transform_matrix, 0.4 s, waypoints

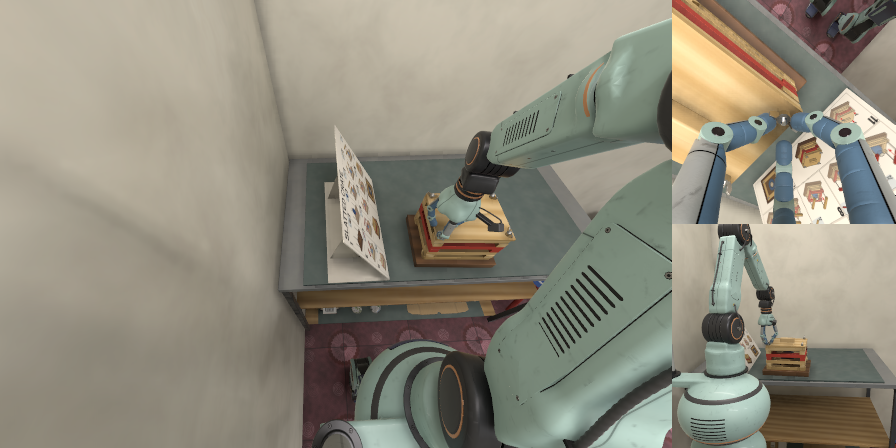R 359 -93 194, 0 0 -100, -10 100 0, 22, tips 0 -18 147, 15 8 147, -20 11 147. Base. Camera 38 206 737, 54 -3 -84, -5 -100 0
matrix: -0.995 -0.100 0.003 0.359 -0.100 0.995 -0.001 -0.093 -0.002 -0.001 -1.000 0.194; gripper: 0.022; thumb: 0.000 -0.018 0.147; index: 0.015 0.008 0.147; middle: -0.020 0.011 0.147
base: 0.000 0.000 0.000

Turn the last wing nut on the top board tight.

matrix: -0.742 0.670 0.001 0.362 0.670 0.742 -0.002 -0.100 -0.002 -0.001 -1.000 0.194; gripper: 0.017; thumb: 0.000 -0.017 0.147; index: 0.008 0.007 0.145
